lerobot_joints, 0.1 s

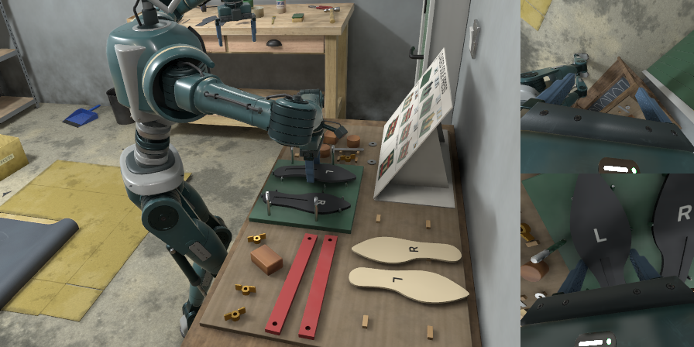R joints 86 62 -106 123 -103 75 99, 367 -251 52, 2 -1 -100, -59 -80 0, 76. L joints 98 73 -71 120 -74 112 133, 347 322 286, -1 1 -100, 99 -12 -1, 110. Torso joints 432. Base. Camera -94 -1243 730, 25 81 -53, 94 -34 -8
{"right_j1.pos": 86.5, "right_j2.pos": 62.4, "right_j3.pos": -105.9, "right_j4.pos": 122.5, "right_j5.pos": -103.3, "right_j6.pos": 74.9, "right_j7.pos": 98.8, "right_grip.pos": 69, "left_j1.pos": 98.2, "left_j2.pos": 73.3, "left_j3.pos": -71.2, "left_j4.pos": 119.8, "left_j5.pos": -73.9, "left_j6.pos": 112.1, "left_j7.pos": 133.1, "left_grip.pos": 100, "t1.pos": 432.0, "forward.pos": 0.0, "left.pos": 0.0, "turn_left.pos": 0.0}

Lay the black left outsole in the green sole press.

{"right_j1.pos": 85.8, "right_j2.pos": 62.2, "right_j3.pos": -106.1, "right_j4.pos": 122.2, "right_j5.pos": -103.9, "right_j6.pos": 74.4, "right_j7.pos": 98.9, "right_grip.pos": 67, "left_j1.pos": 98.2, "left_j2.pos": 73.3, "left_j3.pos": -71.2, "left_j4.pos": 119.8, "left_j5.pos": -73.9, "left_j6.pos": 112.1, "left_j7.pos": 133.0, "left_grip.pos": 100, "t1.pos": 432.0, "forward.pos": -0.2, "left.pos": 0.0, "turn_left.pos": 0.0}
